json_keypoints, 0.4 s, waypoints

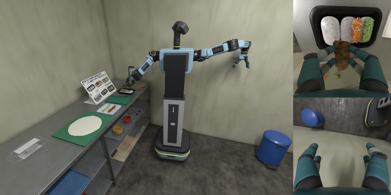R 214 -671 1134, 0 0 -100, 0 100 0, 112, tips 19 -66 131, 19 66 131, -19 66 131, -19 -66 131. L 177 573 896, 6 19 -98, 20 96 20, 29, tips 19 22 131, 19 -23 131, -19 -23 131, -19 23 131. Base. Camera -1449 -35 1576, 87 21 -45, 21 -98 -5
{"right": {"points": [214.0, -671.3, 1253.7, 214.0, -737.0, 1133.6, 214.0, -605.3, 1133.8], "thumb": [18.6, -65.9, 131.2], "index": [18.6, 65.7, 131.2], "middle": [-18.6, 65.7, 131.2], "ring": [-18.6, -65.7, 131.2]}, "left": {"points": [170.0, 550.5, 1013.2, 181.5, 597.0, 900.5, 171.9, 550.0, 890.8], "thumb": [18.6, 22.0, 130.8], "index": [18.6, -23.2, 130.5], "middle": [-18.6, -22.5, 130.7], "ring": [-18.6, 22.6, 130.8]}, "base": [0.0, 0.0, 0.000]}

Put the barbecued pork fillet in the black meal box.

{"right": {"points": [213.9, -671.4, 1253.6, 213.8, -737.2, 1133.5, 213.8, -605.5, 1133.6]}, "left": {"points": [117.5, 567.6, 993.2, 125.8, 612.7, 881.1, 120.2, 579.8, 872.7], "thumb": [18.6, 14.2, 128.6], "index": [18.6, -10.4, 126.5], "middle": [-18.6, -9.6, 126.5], "ring": [-18.6, 9.5, 126.5]}, "base": [-0.1, -0.1, 0.000]}
